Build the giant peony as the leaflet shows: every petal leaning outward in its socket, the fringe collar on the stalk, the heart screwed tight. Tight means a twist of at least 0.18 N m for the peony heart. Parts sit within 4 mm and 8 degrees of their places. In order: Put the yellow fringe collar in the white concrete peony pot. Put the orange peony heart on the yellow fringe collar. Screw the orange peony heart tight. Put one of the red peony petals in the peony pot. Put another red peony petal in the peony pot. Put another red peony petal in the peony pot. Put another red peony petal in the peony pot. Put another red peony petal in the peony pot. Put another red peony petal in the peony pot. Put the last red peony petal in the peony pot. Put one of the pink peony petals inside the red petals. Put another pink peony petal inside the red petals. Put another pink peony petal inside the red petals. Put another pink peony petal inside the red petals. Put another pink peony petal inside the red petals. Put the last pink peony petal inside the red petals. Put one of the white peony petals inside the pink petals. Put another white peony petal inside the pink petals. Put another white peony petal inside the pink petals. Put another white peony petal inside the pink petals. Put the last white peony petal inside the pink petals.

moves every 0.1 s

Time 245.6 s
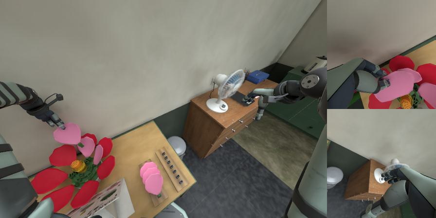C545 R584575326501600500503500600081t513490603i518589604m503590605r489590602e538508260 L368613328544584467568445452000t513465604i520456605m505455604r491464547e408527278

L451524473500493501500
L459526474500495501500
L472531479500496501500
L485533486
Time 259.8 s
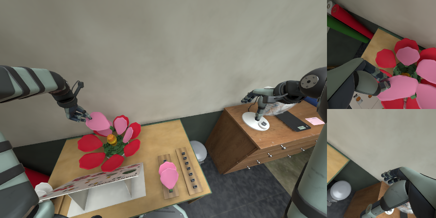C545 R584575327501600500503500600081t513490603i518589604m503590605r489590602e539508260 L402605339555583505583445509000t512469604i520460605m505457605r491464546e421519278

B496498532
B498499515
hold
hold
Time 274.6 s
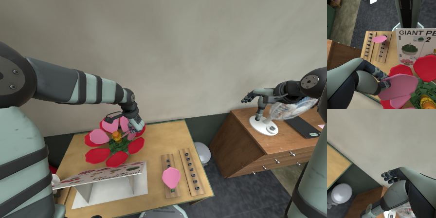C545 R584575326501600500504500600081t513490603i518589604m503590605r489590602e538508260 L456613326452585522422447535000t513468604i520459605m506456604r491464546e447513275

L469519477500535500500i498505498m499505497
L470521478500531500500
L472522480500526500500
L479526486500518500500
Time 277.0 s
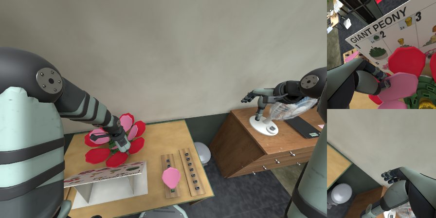C545 R584575326501600500504500600081t513490603i518589604m503590605r489590602e538508260 L441637318467585541442448563000t513468604i520458605m506457605r491464546e444521285

hold
hold
hold
hold
hold
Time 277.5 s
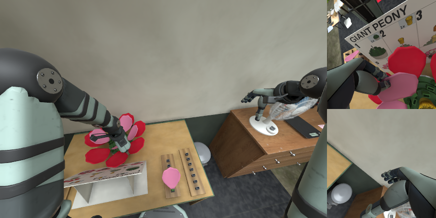C545 R584575326501600500504500600081t513490603i518589604m503590605r489590602e538508260 L441638319467585541442448562000t513468604i520458605m506457605r491464546e443521286

hold
Lt502489496m499505497
L500499498
hold
hold
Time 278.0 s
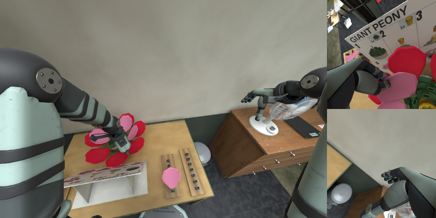C545 R584575326501600500504500600081t513490603i518589604m503590605r489590602e538508260 L441637318467585541442448562000t513468604i520458605m505457604r491464546e443521286

L500500499499501500500
L500501500498502499500
L500504500499502499500
L500508499
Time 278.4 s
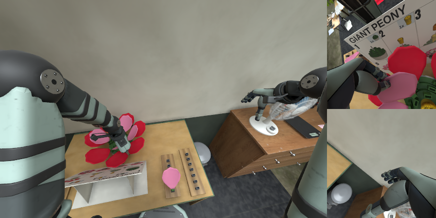C545 R584575326501600500504500600081t513490603i518589604m503590605r489590602e538508260 L441638319469586540443449564000t513468604i520458605m505457604r491464546e443522287

L500512498
L500515498
L500512499
L500507499
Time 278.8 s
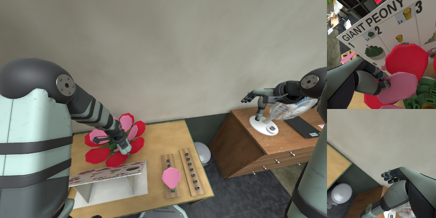C545 R584575326501600500504500600081t513490603i518589604m503590605r489590602e538508260 L441645318469586540443449564000t513468604i520458605m505457604r491464546e443526291

hold
hold
hold
Lt501490497m500504498
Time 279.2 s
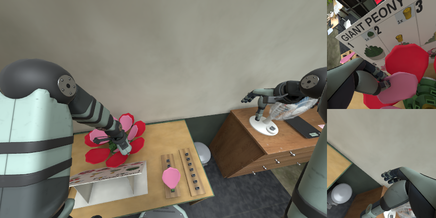C545 R584575326501600500504500600081t513490603i518589604m503590605r489590602e538508260 L441645318469586540443449564000t513468604i520458605m505457604r491464546e443526291

hold
Rr500499500
Ri501500500m501500500r500483501 L500500499
Ri502500500r501456489
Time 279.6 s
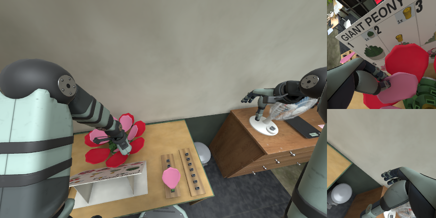C545 R584575326501600500504500600081t513490603i518589604m503590605r489586603e538508260 L441645318469586540443449564000t513468604i520458605m505457604r491464546e443527291

Rm502500500r502447464
Rr502463455
Rr501486465
hold
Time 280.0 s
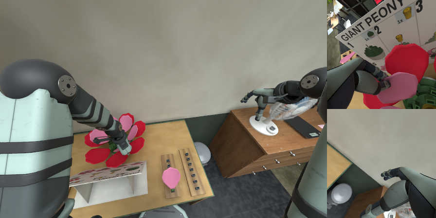C545 R584575326501600500504500600081t513490603i520589604m505590605r491533559e538508260 L441645318469586540443449564000t513468604i520458605m505457604r491464546e443527291

Rr500500495
R499501499t500501500i500496501m500498500 Lt501492497i499504498m499503498
R496507502498500500500t500505501i500492501m500495500 Lt500497499i500501499m500501499
R491515506494500500500t500508501i500490501m500492500 L500499499t500501500i500499500m500499500
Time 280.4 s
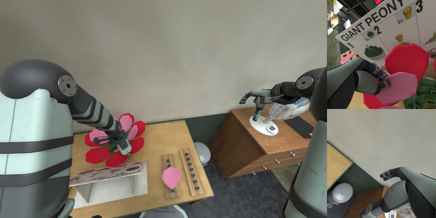C545 R583577328501600498504502600080t513492604i520583605m505586605r491534556e537508261 L441645318469586540443449564000t513468604i520457605m505456604r491464546e443527292

R485526511491500500500t500510501i500489500m500490500
R479537513488500500500t500511500i500489500m500489500 Lt500501500m500499500
R474547512487499499500t500511500i500489500m500489500e495514521 Lt500501500i499499500m500499500
R470553508488499499500t500511500i500489500m500489500e501509515 L500499499t500503500i499497500m500497500
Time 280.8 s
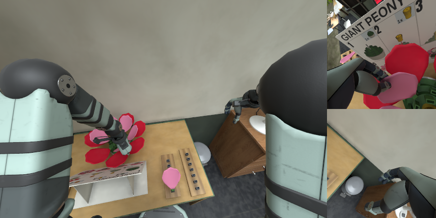C545 R575592332501598481503518598057t513504604i520571605m505575605r491534556e535514270 L441645318469586540443449564001t513470604i520456606m505455604r491464546e443526291

R466554501488498499500t500511500i500490500m500488500e504507513 L500497497t500507500i500492500m500493500r500501503
R464553496489498499500t500511500i500495500m500490500e506508514 L501495496t500509500i500488500m500490501r500501504
R461551491490497499500t500504500i500497500m500495500e506509514 L503488495t500511500i501486500m500488501r500501504
R458549488490497499500t500503500m500497500e507510516 L504480494t500509500i500489500m500490501r500501505
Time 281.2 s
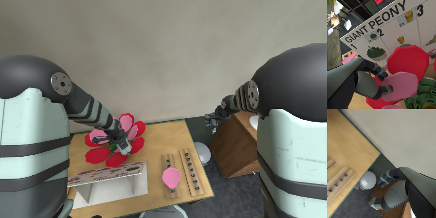C545 R556619330504593463500537593035t513515605i520562606m505563605r491534556e537517275 L442641317469586541443449564024t513480605i520443606m505444605r492465550e444524289

R456546485491497499500t500502500i500497500m500498500e507512516 L504473495t500505500r500501505
R455542481493496499500t501514497i500492498m500492498r500500498e505514517 L505467499i500497500m500497500
R452538477493496500500t500502500i501500500m500499500r500500499e501515517 L509458504
R450534475494497500500i500502500e497517517 L513452508r500500501
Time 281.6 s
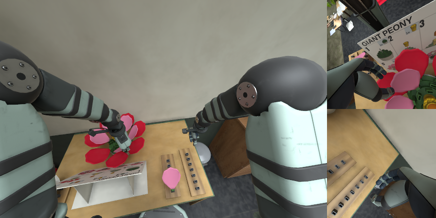C545 R536638322507587452496548587024t513522604i520558605m505559605r491534555e539523282 L445625318469586541443449564032t513483604i520439606m505439605r492466555e445515278

R448529472495497500500r500500501e493518515 L515451510
R448525471495496501500e491518514 L515453511t500499500
R451523473496497502500e494520515 L512463508
R457521477498498503500t500499500e498522516 L508476505
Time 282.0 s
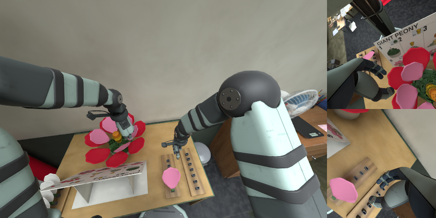C545 R516648311508584447491554584030t513518604i520561605m505561605r491534556e536531289 L451608322469586541443449564031t513483604i520439606m505439605r492466555e446508267

R468516483499499502500e497518512 L505488502
R480510489499499501500e496514508 L502496500
R490505493499500501500
hold
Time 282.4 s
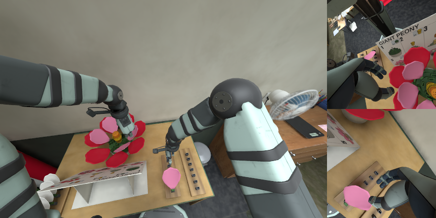C545 R506653306507583445489555583031t513518604i520561605m505561605r491534556e534536292 L452605322469586540443449564031t513482604i520439606m505439605r492466555e446508266

hold
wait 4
R501499499
hold
hold
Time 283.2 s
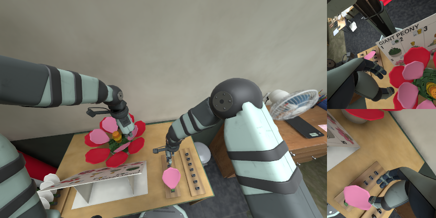C545 R506653306506583445489555583031t513518604i520561605m505561605r491534556e535536292 L452605322469586540443449564031t513482604i520439606m505439605r492466555e446508266

R503506498501500499500t500502500i500499500m500498500
R504513496501499498500t500505500i500495500m500495500e500513508
R505520492501499497500e502519512
R505523489t500505500i500495500m500495500e499521511
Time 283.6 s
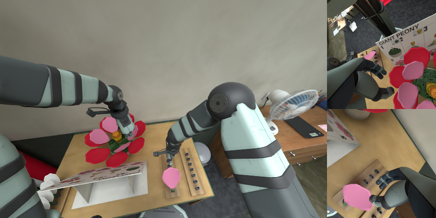C545 R507657305509584446490555583025t513520604i520558605m505558605r491534556e535541295 L452605322469586540443449564031t513482604i520439606m505439605r492466555e446508266

R504522486t500504500i500495500m500495500e501521510
R503518486t500504500i500495500m500495500e505520510
R503514488t500504500i500495500m500495500e505516508
R502510491t500504500i500495500m500495500
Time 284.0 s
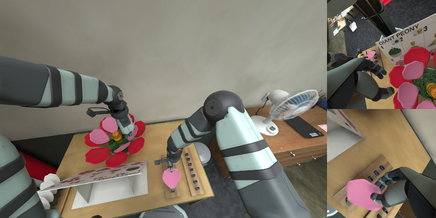C545 R509667299510584446490554583013t513526604i520552605m505551605r491534556e536549299 L452605322469586540443449564031t513482604i520439606m505439605r492466555e446508266

R501505494t500504500i500495500m500495500
Rt500504500i500495500m500495500
R500500499t500505500i500495500m500495500
Rt500505500i500495500m500495500
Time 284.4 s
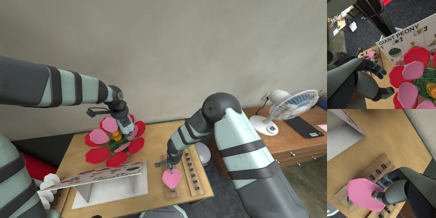C545 R509668298510584447490554583004t513530605i520547606m505546606r491534556e535550299 L452605322469586540443449564031t513482604i520439606m505439605r492466555e446508266

Rt500505500i500496500
Rt500502499i500498499m500499499
Rt500506498i499497499m500497498r500500499
Rt501510496i499496498m499495497r500500497
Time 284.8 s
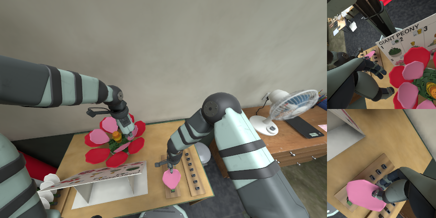C545 R509668298510584447490554583000t513532605i520544606m505544606r491534556e535550299 L452605322469586540443449564031t513482604i520439606m505439605r492466555e446508266

Rt501512496i499495498m499494497
Rt501512496i499494498m499494497
R501498499m500494497r500500498
R501492499r500500498
